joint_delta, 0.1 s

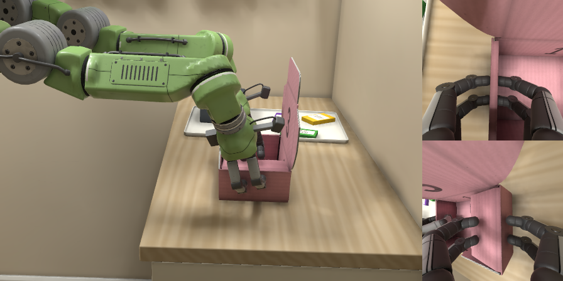R joints 3 10 61 19 57 -88 110, 663 -104 55, 31 49 -81, 4 -86 -50, 41, tips 18 -28 130, 18 29 131, -18 32 131, -18 -32 131. L joints -13 7 59 27 18 -84 131, 657 89 22, 38 2 -92, 5 -100 0, 5, tips 18 11 129, 18 -10 129, -18 -10 129, -18 11 129. Torso joints 715. Base. Camera 643 -1129 481, -6 94 -34, 100 7 3

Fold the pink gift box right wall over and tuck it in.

R461472520524384529532494t500504499i500497498m500495498r500504499 L499505489495497508499495t500493497i500513493m500514493r500487494 B500500500
